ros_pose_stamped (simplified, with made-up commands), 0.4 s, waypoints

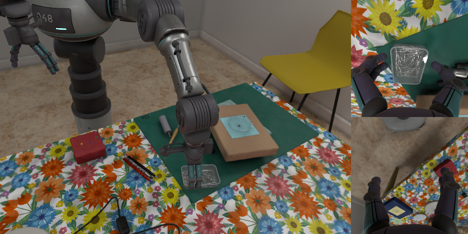R 274 30 173, 0 0 -100, 0 100 0, 83, tips 0 -50 96, 8 49 97, -8 49 97. L 389 429 29, -2 5 -100, -96 -26 0, 61, tips 0 37 90, 8 -36 91, -8 -36 91. Camera 732 415 471, -76 -7 -64, -15 99 7
right_pose: {position: {x: 0.2743, y: 0.0305, z: 0.1732}, orientation: {x: 0.000, y: 1.000, z: 0.000, w: 0.000}}
right_gripper: {position: 0.0832}
right_thumb: {thumb_x: 0.0000, thumb_y: -0.0498, thumb_z: 0.0961}
right_index: {index_x: 0.0076, index_y: 0.0490, index_z: 0.0969}
right_middle: {middle_x: -0.0076, middle_y: 0.0490, middle_z: 0.0969}
left_pose: {position: {x: 0.3894, y: 0.4290, z: 0.0291}, orientation: {x: -0.795, y: 0.607, z: 0.023, w: 0.016}}
left_gripper: {position: 0.0608}
left_thumb: {thumb_x: 0.0000, thumb_y: 0.0365, thumb_z: 0.0903}
left_index: {index_x: 0.0076, index_y: -0.0356, index_z: 0.0913}
left_middle: {middle_x: -0.0076, middle_y: -0.0356, middle_z: 0.0913}

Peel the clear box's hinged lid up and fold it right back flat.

right_pose: {position: {x: 0.2742, y: 0.0303, z: 0.1732}, orientation: {x: 0.000, y: 1.000, z: 0.000, w: 0.001}}
left_pose: {position: {x: 0.3888, y: 0.4287, z: 0.0114}, orientation: {x: -0.795, y: 0.607, z: 0.023, w: 0.017}}
left_gripper: {position: 0.0606}
left_thumb: {thumb_x: 0.0000, thumb_y: 0.0366, thumb_z: 0.0902}
left_index: {index_x: 0.0076, index_y: -0.0355, index_z: 0.0914}
left_middle: {middle_x: -0.0076, middle_y: -0.0355, middle_z: 0.0914}
